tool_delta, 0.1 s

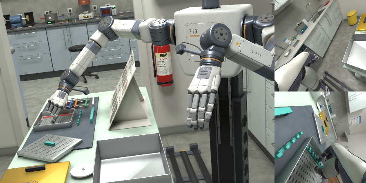R -462 592 1599, -50 85 -15, 6 -15 -99, 7, tips 15 31 125, 15 62 125, 6 43 74, -10 40 66, -21 39 59. L 133 382 940, 0 100 0, 52 0 86, 96, tips 15 12 123, 21 -106 124, 4 -106 125, -13 -107 122, -28 -104 102. Base. Camera 631, -3 30 95, 99 11 0

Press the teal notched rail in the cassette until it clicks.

R506497511501501499499t500500500i500500500m500500500r500500500l500500500 L502499501500500500500 B500500500
